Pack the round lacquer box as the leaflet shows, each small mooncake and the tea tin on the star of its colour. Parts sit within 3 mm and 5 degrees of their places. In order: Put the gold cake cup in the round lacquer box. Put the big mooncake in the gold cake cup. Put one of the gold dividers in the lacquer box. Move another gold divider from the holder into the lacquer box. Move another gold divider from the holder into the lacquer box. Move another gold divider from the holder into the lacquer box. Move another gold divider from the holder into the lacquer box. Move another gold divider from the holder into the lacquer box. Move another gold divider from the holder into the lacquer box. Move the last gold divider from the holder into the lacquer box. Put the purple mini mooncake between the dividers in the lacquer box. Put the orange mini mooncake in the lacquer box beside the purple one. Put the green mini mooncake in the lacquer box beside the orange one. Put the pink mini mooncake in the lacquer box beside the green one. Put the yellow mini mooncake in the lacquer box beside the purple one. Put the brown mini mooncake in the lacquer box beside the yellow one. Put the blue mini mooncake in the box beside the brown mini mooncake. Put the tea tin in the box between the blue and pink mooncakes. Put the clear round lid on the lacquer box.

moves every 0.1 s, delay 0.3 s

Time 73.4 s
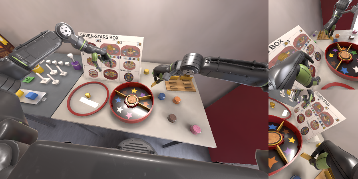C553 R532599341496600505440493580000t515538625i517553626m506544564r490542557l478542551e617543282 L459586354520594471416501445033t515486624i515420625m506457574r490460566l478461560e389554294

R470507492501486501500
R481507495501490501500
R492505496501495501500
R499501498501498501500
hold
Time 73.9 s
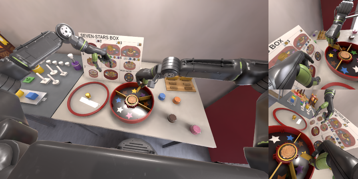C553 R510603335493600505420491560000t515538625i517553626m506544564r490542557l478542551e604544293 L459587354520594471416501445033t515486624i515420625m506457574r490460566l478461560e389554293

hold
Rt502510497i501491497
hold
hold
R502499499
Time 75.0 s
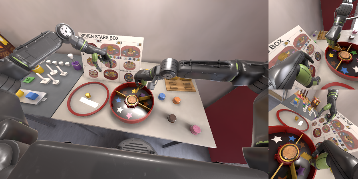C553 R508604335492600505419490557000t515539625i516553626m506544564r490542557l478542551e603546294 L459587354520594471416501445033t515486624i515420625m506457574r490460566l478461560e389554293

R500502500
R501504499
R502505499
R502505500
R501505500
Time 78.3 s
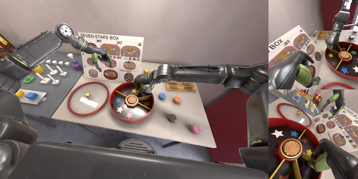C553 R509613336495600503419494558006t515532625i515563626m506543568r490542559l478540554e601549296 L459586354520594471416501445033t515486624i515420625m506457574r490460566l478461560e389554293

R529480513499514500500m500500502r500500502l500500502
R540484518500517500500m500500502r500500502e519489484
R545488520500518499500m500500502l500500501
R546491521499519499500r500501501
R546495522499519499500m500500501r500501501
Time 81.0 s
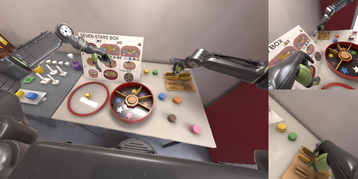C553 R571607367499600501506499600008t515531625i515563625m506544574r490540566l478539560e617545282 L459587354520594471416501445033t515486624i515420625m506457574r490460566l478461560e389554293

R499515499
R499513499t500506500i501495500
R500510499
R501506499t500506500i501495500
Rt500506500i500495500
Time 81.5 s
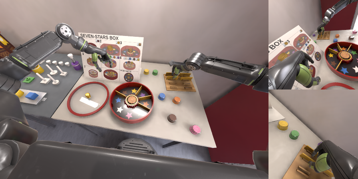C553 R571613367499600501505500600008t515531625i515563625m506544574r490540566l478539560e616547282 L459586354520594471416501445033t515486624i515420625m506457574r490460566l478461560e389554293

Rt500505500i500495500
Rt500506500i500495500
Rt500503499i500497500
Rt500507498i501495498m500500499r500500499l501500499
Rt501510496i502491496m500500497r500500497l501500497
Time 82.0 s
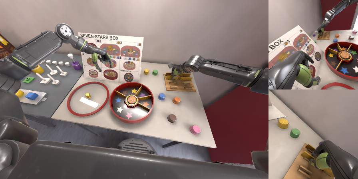C553 R571615367499600501505499600000t515539625i516556626m506544574r490540566l478539560e616549283 L459586354520594471416501445033t515486624i515420625m506457574r490460566l478461560e389554293

R500499499
R500496499t501510497m500500497r500500497l501500497
R500491499m500500497r500500497l501500498
R500487499m500500497l500500498
R499484498500499500500m500500497r500500497l500500498
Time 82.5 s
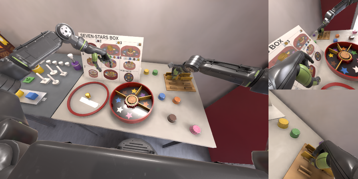C553 R571615367499600501505500600000t515541625i517555625m506544571r490540563l479539557e616549283 L459587354520594471416501445033t515486624i515420625m506457574r490460566l478461560e389554293

R494480494500496500500
R487477489501493500500m500500497r500501497l500501498
R476478481501490500500e502487496
R466481473500488500500
R461485469500487500500m500501498r500501499l500501499
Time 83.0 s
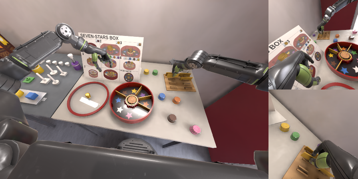C553 R569607365499600501501499600000t515541625i517555626m506544567r490540559l479539554e617546281 L459587354520594471416501445033t515486624i515420625m506457574r490460566l478461560e389554293

R460488468501487500500
R459491467501487500500
R459492467501487501500r499501499
R459494467500487501500e493495508
R459495467500487501500e489493511
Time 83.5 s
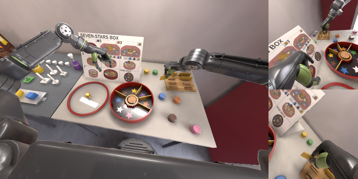C553 R550598350499600503478497598000t515541625i517555626m506545564r490542557l478541552e618541280 L459586354520594471416501445033t515486624i515420625m506457574r490460566l478461560e389554293

R459497467501487500500
R459498467501487501500
R459498467500487501500
R460500467500487501500
R459501467501487501500e476499520
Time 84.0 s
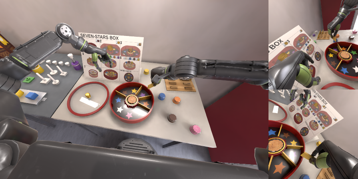C553 R528596333498600504455495589000t515541625i517555626m506545564r490542557l478541552e613539285 L459586354520594471416501445033t515486624i515420625m506457574r490460566l478461560e389554294

R459502467501487501500e472498521
R460503467501487501500
R461505467500487501500
R465507470500487501500
R470509475501487501500
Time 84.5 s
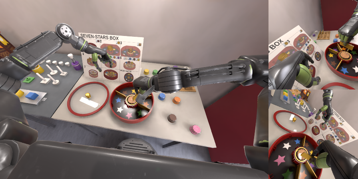C553 R505598315496600505435494576000t515541625i517555626m506545564r490542557l478541552e601539295 L459587354520594471416501445033t515486624i515420625m506457574r490460566l478461560e389554294

R479510482501489501500
R488510489500492501500
R495506494500496501500e495503502
R500502498
hold
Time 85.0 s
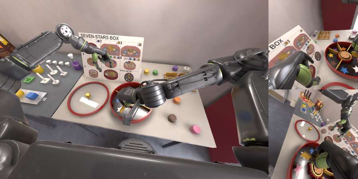C553 R489602302494600505420492559000t515541625i517555626m506545564r490542557l478541552e586543304 L459587354520594471416501445033t515486624i515420625m506457574r490460566l478461560e389554294

Rt502509497
hold
hold
hold
R502499499
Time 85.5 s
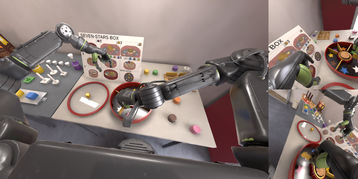C553 R488604302493600505419492557000t515541625i517555626m506545564r490542557l478541552e585544304 L459586354520594471416501445033t515486624i515420625m506457574r490460566l478461560e389554294

hold
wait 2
R500499498
R499499497501499499500
R498500497
R499502498
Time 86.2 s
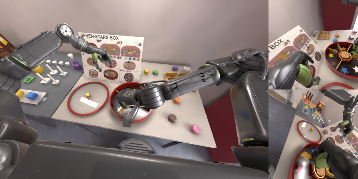C553 R488604302493600504419492557000t516541625i517555626m506545564r490542557l478541552e585544304 L459586354520594471416501445033t515486624i515420625m506457574r490460566l478461560e389554294

R501502498
R501502498
R501503499
R501504499
R500504498
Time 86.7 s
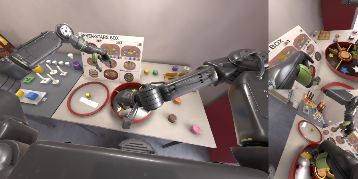C553 R488605301494600505418492557000t516541625i517555626m506545564r490542557l478541552e584544304 L459586354520594471416501445033t515486624i515420625m506457574r490460566l478461560e389554294

R500505497
R500505498
R501504498
R501504499
R501504499
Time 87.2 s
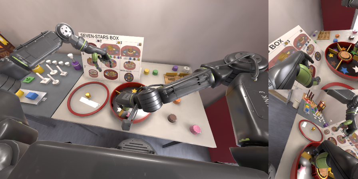C553 R487607300494600505418492557000t516541625i517555626m506545564r490542557l478541552e584547305 L459586354520594471416501445033t515486624i515420625m506457574r490460566l478461560e389554294

R501504499
R501504499
R501504499
R501504499
R501504499
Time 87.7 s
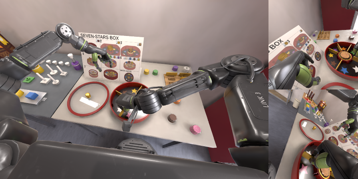C553 R488610300494600505418492557000t516541625i517555626m506545564r490542557l478541552e583549305 L459586354520594471416501445033t515486624i515420625m506457574r490460566l478461560e389554294

R501504499
R500504498
R500504498
R501504499
R501504499
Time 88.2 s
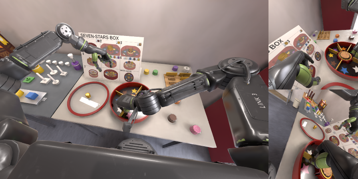C553 R488613300494600505418492557000t516541625i517555626m506545564r490542557l478541552e583551305 L459586354520594471416501445033t515486624i515420625m506457574r490460566l478461560e389554294

R501503499
hold
hold
hold
Rt501505499i500496499
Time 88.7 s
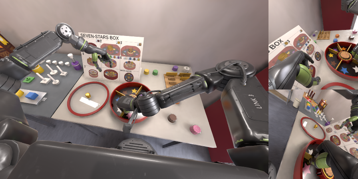C553 R487615300494600505418492557000t516541625i517556626m506545564r490542557l478541552e583554305 L459586354520594471416501445033t515486624i515420625m506457574r490460566l478461560e389554294

R501498499t500499500i500499500
Rt500498500i500502500
R501498499t500496500i500504500
R501496499t500493499i499506499m500500502r500499502l500500502e500493501
R501492499m500497504r500499504l501498503
R500488499i500501500m500499504l501498503
R502484500500501500500t500496500i500502500m500498505r501497504l500499502
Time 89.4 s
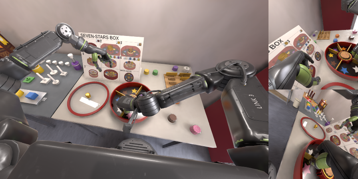C553 R488615300494600505418492557000t515539625i517558626m506545564r490542557l478541552e583554305 L459586354520594471416501445033t515486624i515420625m506457574r490460566l478461560e389554294

R511483505500503500500m500498504r501498504l500500502
R522484512500506500500i499501500m500499504r500499503
R534487519500509500500l500500502
R543490523499511499500m500501502r500501501
R547492526499512499500r500501501l500500502e541489475
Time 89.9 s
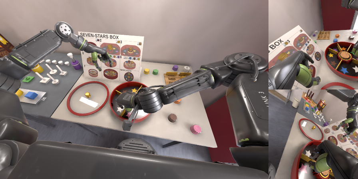C553 R489608301494600505419492558006t515531624i516563625m507542570r491539563l478540556e585547304 L459585354520594471416501445033t515486624i515420625m506457574r490460566l478461560e389554294

R547494527499512500500r500501502e538490473
R547495527499512500500m500501501
R548497526499512499500l501500501
R548497527500512499500
R547497527500512499500
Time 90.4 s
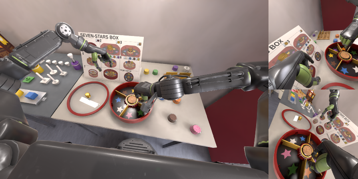C553 R511603315496600505432493573007t515531624i515563625m507543573r490540565l478540558e606542292 L459586355520594471416501445033t515486624i515420625m506457574r490460566l478461560e389554294

R547498527499512499500
R548498527499512500500
R548498527499512500500e512498481
R548499527500512499500e511497483
R547499527500512499500
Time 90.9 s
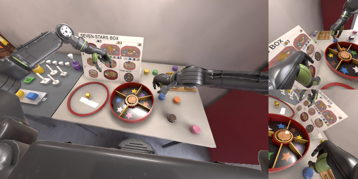C553 R537603330498600504451495587008t515531624i515563625m507543574r490540566l479540559e620542278 L459587355520594471416501445033t515486624i515420625m506457574r490460566l478461560e389554294

R547500527499512499500
R547501527499512500500
R547501527500512500500
R548502527500512499500
R547503526500512499500e499500502
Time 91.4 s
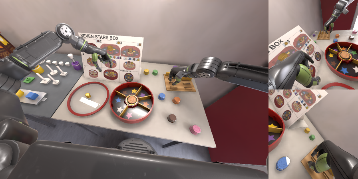C553 R563603345499600502471497596008t515531624i515563625m507543574r490540566l479540559e626542269 L459587355520594471416501445033t515486624i515420625m506457574r490460566l478461560e389554294

R543504524500512499500e497498505
R537504521500512500500
R527505515500510500500
R518506510500507499500
R509504504500504499500
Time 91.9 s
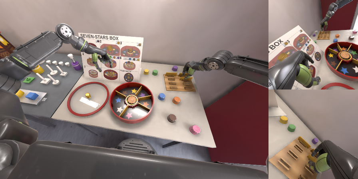C553 R588605360499600501494498600008t515531624i515563625m507543574r490540566l479540559e626543269 L459587354520594471416501445033t515486624i515420625m506457574r490460566l478461560e389554293

hold
R500499499
hold
R499500499
R498505499
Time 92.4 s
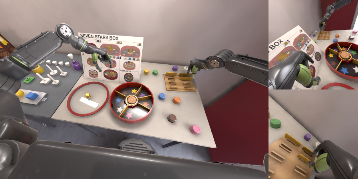C553 R597607365499600501505499600008t515531624i515563625m507543574r490540566l479540559e625544271 L459587354520594471416501445033t515486624i515420625m506457574r490460566l478461560e389554293

R496511500500500501500
R497514500
R499513499t500504500i501495500
R500510499
R500506499t500504500i501495500
Rt500504500i500495500
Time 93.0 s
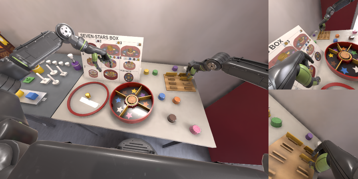C553 R596612366498600501505499600008t515531624i515563625m507543574r490540566l479540559e624546272 L459587354520594471416501445033t515486624i515420625m506457574r490460566l478461560e389554293

Rt500504500i500495500
Rt499504500i500495500
Rt500504500i501495500
Rt500501499i500498499
Rt501505498i501493497m500500499r500500499l500500499
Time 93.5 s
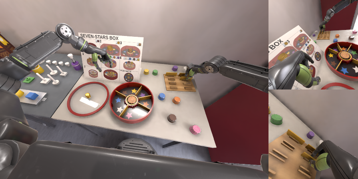C553 R596615366498600501505499600000t515537624i516556626m507543574r490540566l479540559e624547272 L459587354520594471416501445033t515486624i515420625m506457574r490460566l478461560e389554293

Rt501508497i501492497m500500497r500500497l500500497
Rt501510497i501495498
R499499498t501509497i501497498m500500497r500500497l501500497
Ri501497498m500500497r500500497
Rm500500497r500500497l500501498
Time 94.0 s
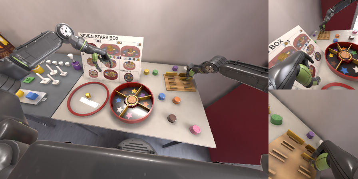C553 R596615366498600501505499600000t515536625i517551625m507543572r490540565l479540558e624547272 L459587354520594471416501445033t515486624i515420625m506457574r490460566l478461560e389554293

Ri500496498m500500497r500500497l500500498
hold
Rm500500497r500501497l500501498
R499497499
R499494499
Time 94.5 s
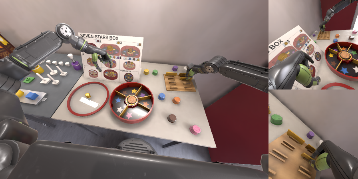C553 R596615366498600501505499600000t515536624i517551625m507544567r490540560l479540554e624547272 L459587354520594471416501445033t515486624i515420625m506457574r490460566l478461560e389554293

R499489499i501497498m500501498r499501499l500501499
R500486499
R495483497
R485480493501499500500
R472480488501498500500e500488498
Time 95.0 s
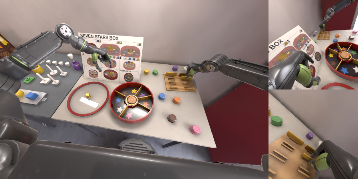C553 R595612365498600501505499600000t515536624i517551625m507544564r490541557l478542552e624547272 L459587354520594471416501445033t515486624i515420625m506457574r490460566l478461560e389554293

R460484482501498500500
R452487479501497500500
R449490477500497500500
R449492477500497500500
R449493478501497500500e488492516
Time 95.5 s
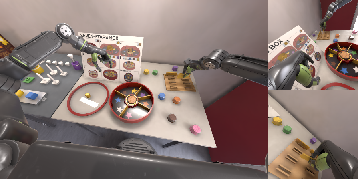C553 R582603359499600502503498600000t515536624i517551625m507545563r490542557l478542552e624542271 L459586354520594471416501445033t515486624i515420625m506457574r490460566l478461560e389554293

R449495477
R449496477501498501500
R449497477501497501500
R449497477500497500500e476493526
R449497477500497500500t502509497r500501499
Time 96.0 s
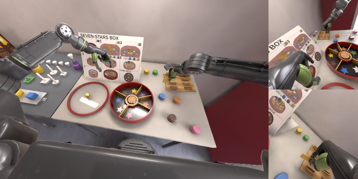C553 R554600347499600504498496600000t515536624i517551625m507545563r490542557l478542552e620539278 L459586354520594471416501445033t515486624i515420625m506457574r490460566l478461560e389554294

R449498477501497500500
R450499477501497500500
R450498478500497500500e458496527
R450500477500497501500e453496525
R450500477501497501500e451498522
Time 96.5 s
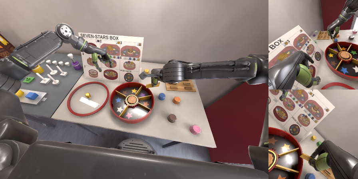C553 R526599335499600505492495600000t516536624i517551625m507545563r490542556l478542552e605537292 L459587354520594471416501445033t515486624i515420625m506457574r490460566l478461560e389554293

R450501477
R450502478501498500500
R452503479501497500500
R457504480501497501500e453503508
R466505483501497501500e461507504
